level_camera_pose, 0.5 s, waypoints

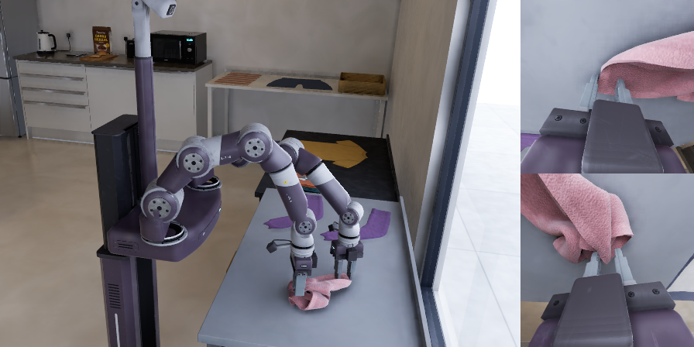R 145 850 1226, -1 100 0, 8 0 -100, 28. L 307 888 1363, -1 100 0, -97 -1 -25, 33. Base. Camera 1723, 1 37 93, 100 -4 0
R536713557499600500508500400028 L577722591499600500403499475033 B500500500

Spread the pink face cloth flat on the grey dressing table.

R537712556499600500508500400000 L577723591499600500403499475008
